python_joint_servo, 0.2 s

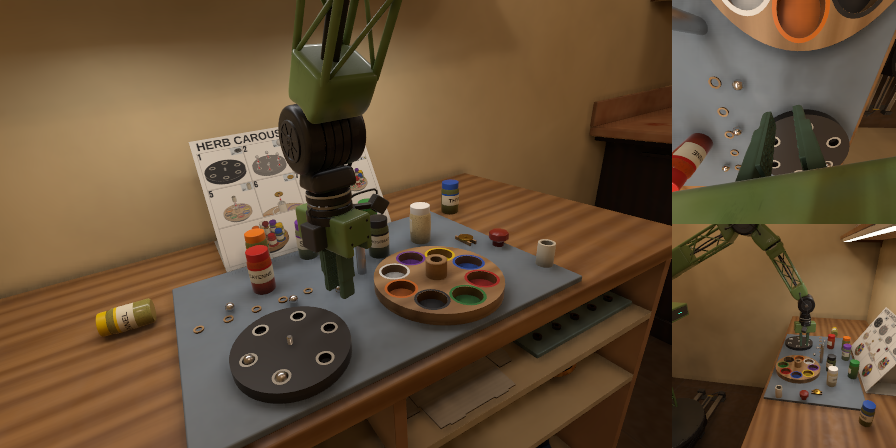R joints -6 58 90 0 32 80, 947 91 57, 0 0 -100, -96 -27 0, 24. Torso joints 816. Base. Camera 512 274 372, 84 -37 -39, -44 -89 -11
arm.servo_j([-0.102, 1.009, 1.574, 0.005, 0.559, 1.399])
arm.gripper.move(0.024)
torso.move(0.816)
base.move(0.000, 0.000, 0.000)

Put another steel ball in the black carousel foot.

arm.servo_j([-0.145, 1.051, 1.456, 0.004, 0.635, 1.188])
